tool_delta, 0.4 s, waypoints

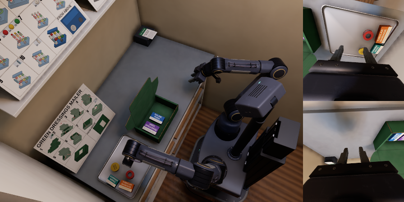R 128 1211 814, -53 81 23, -42 -1 -91, 34. L -224 1241 348, -19 98 9, -41 1 -91, 63. Base. Camera 1364, -8 87 48, 100 9 0

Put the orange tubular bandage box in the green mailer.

R500500500 L522627526498500491500
